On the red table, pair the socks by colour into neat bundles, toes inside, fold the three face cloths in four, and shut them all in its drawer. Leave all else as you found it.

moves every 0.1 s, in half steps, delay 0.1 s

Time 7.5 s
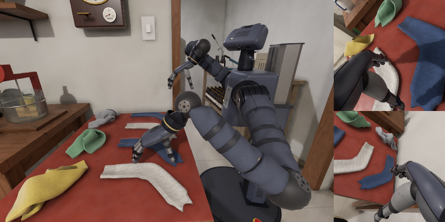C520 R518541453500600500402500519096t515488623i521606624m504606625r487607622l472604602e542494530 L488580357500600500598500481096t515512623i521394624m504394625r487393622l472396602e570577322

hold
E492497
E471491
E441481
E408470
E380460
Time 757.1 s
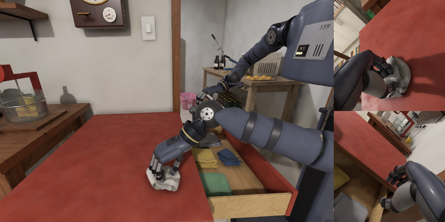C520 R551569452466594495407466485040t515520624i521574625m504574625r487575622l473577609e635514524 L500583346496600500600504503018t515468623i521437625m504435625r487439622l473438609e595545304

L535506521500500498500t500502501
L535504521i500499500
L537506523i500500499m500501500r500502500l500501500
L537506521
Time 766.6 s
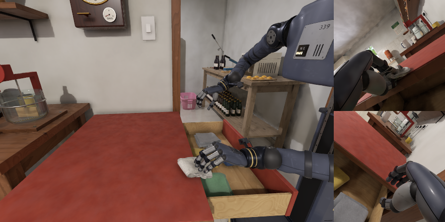C520 R551569452466594495407466485040t515520624i521574625m504574625r487575622l473577609e635514524 L526586355418557497557582503007t516465625i523444627m504442627r487447623l472450610e638559306

Le531512537
Le535512545
Le531510543
L506504500
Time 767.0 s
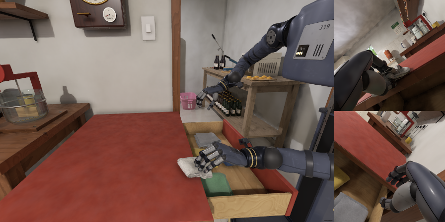C520 R551569452466594495407466485040t515520624i521574625m504574625r487575622l473577609e635514524 L526586355418557497557582502007t515465625i520443627m504442627r487447623l472450610e645561314

L512502500500500498500
L524496501500502494500
L534492503500502492500e542496507
L542488505500502492500
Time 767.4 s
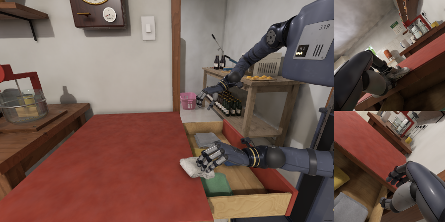C520 R551569452466594495407466485040t515520624i521574625m504574625r487575622l473577609e635514524 L530586355420560497560580502007t515465625i520443627m504442627r487449622l472450610e651560315

L544484505500502492500
L542484505500506492500
L538488505500510492500e542486495
L534488505500516494500e536484485
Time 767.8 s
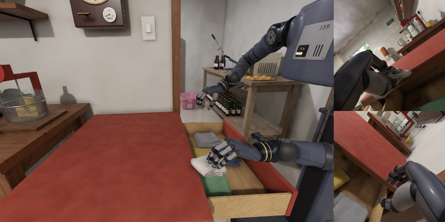C520 R551569452466594495407466485040t515520624i521574625m504574625r487575622l473577609e635514524 L539583357424564500564576499007t515465625i520443627m504443626r488450622l472450610e660558315

L532488505500522494500
L530490505500528494500
L528492505500530494500
L526494507500528494500
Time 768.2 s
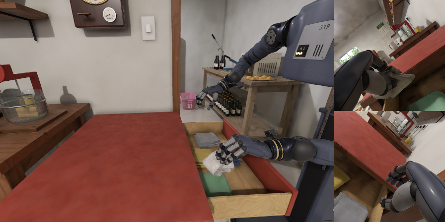C520 R551569452466594495407466485040t515520624i521574625m504574625r487575622l473577609e635514524 L546581358428568513567573488007t516465625i520443627m504443626r488450622l472450610e664553305

L524496507498528496500
L522498509498526496500
L520500509500524498500
L518500509500524498500
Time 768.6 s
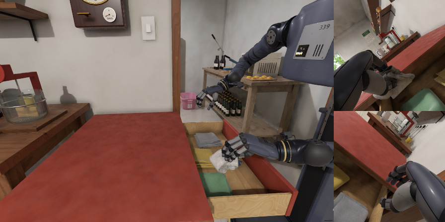C520 R551569452466594495407466485040t515520624i521574625m504574625r487575622l473577609e635514524 L551580360434571526566571474007t516465625i520443627m504443626r488450621l472450610e663549296

L518502509500526498500r500502499
L516500511500526498500
L516502511498524498500
L514500510498524498500
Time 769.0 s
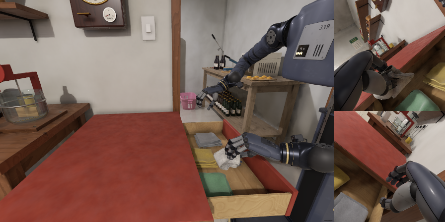C520 R551569452466594495407466485040t515520624i521574625m504574625r487575622l473577609e635514524 L555581363441571537561570462007t517465625i520443627m504444626r487451621l472450610e664548294

L514502510500526498500
L514502510500526500500
L514502510500526500500
L514502510498526498500
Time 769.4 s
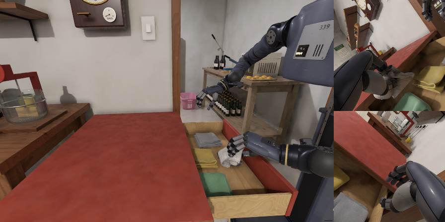C520 R551569452466594495407466485040t515520624i521574625m504574625r487575622l473577609e635514524 L558581366449572547553569451006t517465625i520443627m504444626r487451621l472450610e662548293

L514502512498524498500
L514504512500524498500
L514504512500526498500
L516502515498526500500
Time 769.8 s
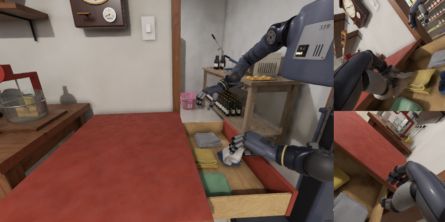C520 R551569452466594495407466485040t515520624i521574625m504574625r487575622l473577609e635514524 L562582368459573555544568442006t518465625i520443627m504444626r487451621l472450610e657547290

L516502515498526500500
L516506515498526498500
L515506517498528498500
L515506517498528500500e468506501
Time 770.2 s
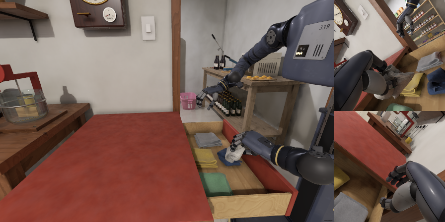C520 R551569452466594495407466485040t515520624i521574625m504574625r487575622l473577609e635514524 L565583372471574560532567433006t518465625i520443627m504444626r488451621l472450610e650547287

L515508517500528500500
L515510519500528500500
L513512518498526498500
L511514516498524498500
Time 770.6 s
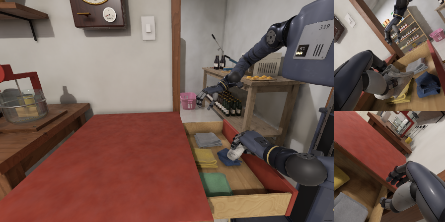C520 R551569452466594495407466485040t515520624i521574625m504574625r487575622l473577609e635514524 L569585376484574565518567428006t519465625i520443627m504445626r488451621l472450610e644549288

L511514516498522500500
L509518516498520500500
L508524514496518500500
L506532512496514500500
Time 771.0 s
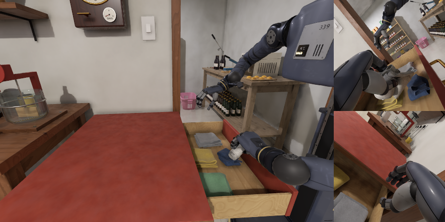C520 R551569452466594495407466485040t515520624i521574625m504574625r487575622l473577609e635514524 L572588379494576565507565425006t519465625i520443627m504445626r488452621l472450610e637550290

L504538510498510500500
L502530508498506500500
L500518504
L500508502
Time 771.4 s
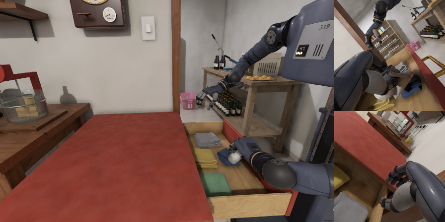C520 R551569452466594495407466485040t515520624i521574625m504574625r487575622l473577609e635514524 L573595381498577564502564423006t519465625i520443627m504445626r488452621l472450610e635552293

hold
L500500500
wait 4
L500500500500502500500
L500502498
L500506494498500500500
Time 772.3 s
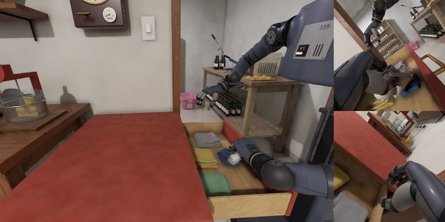C520 R551569452466594495407466485040t515520624i521574625m504574625r487575622l473577609e635514524 L573596381499577564501564423006t519465625i520443627m504445626r488452621l472450610e634552293

L500512490494500500500
L502516488492500500500
L500516488492500500500
L500516488492500500500
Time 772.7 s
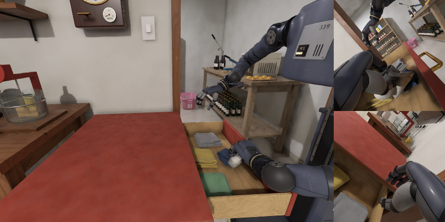C520 R551569452466594495407466485040t515520624i521574625m504574625r487575622l473577609e635514524 L573599379499579561501561421006t519465625i520443627m504445626r488452621l472450610e634552292

L500514488492500500500
L500516488490500500500
L500516486488500500500
L502516486488500500500
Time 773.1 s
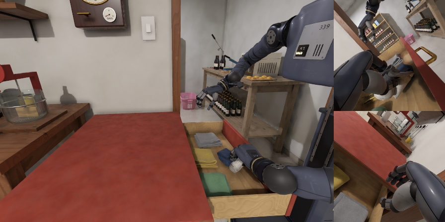C520 R551569452466594495407466485040t515520624i521574625m504574625r487575622l473577609e635514524 L573602376499583555502555417006t519465625i520443627m504445626r488452621l472450610e633550290

L502514486488500500500
L500514486488500500500
L500516486486500500500
L500516486486500500500
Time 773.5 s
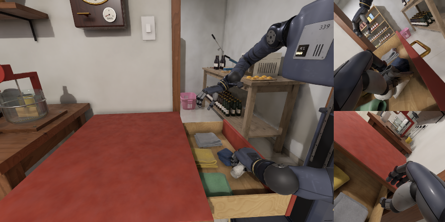C520 R551569452466594495407466485040t515520624i521574625m504574625r487575622l473577609e635514524 L573606373499588548502548412006t519465625i520443627m504445626r488452621l472450610e632549288

L500514486486500500500
L501514484486500500500
L501514484486500500500
L500514486486500500500
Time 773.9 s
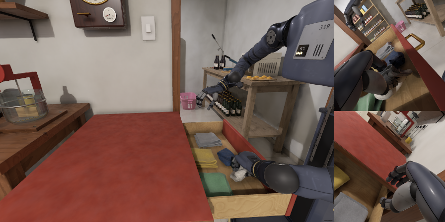C520 R551569452466594495407466485040t515520624i521574625m504574625r487575622l473577609e635514524 L573609369500592538502538408006t519465625i520444627m504445626r488452621l472450610e631547286

L500514486486500500500
L500512488488502500500
L500510492490502500500
L500510494492500500500e502502502
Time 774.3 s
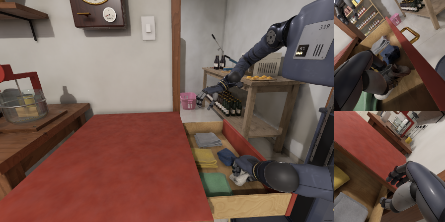C520 R551569452466594495407466485040t515520624i521574625m504574625r487575622l473577609e635514524 L573612367500596530502530404006t519465625i520444627m504445626r488452621l472450610e630547285

L502510494492500500500
L502510494492500500500
L500508494492500500500
L500506494494500500500t498481493i500512495m500504498r500498500l500498500
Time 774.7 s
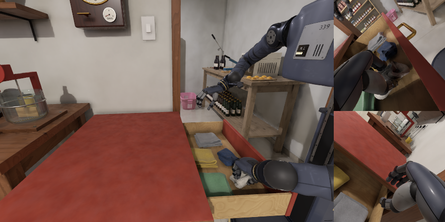C520 R551569452466594495407466485040t515520624i521574625m504574625r487575622l473577609e635514524 L573614365500597524502524403006t519465625i520444627m504445625r488452621l472450610e629547286

L500502496494500500500t496492497i501504498m500500499r500493501l498492500
L500500496t496500499i501497499m500496500r500491500l499489500
L500500496496500500500r500491501l500492500
L500500494494500500500t496502499i500495499m500494500r500492500l501494500
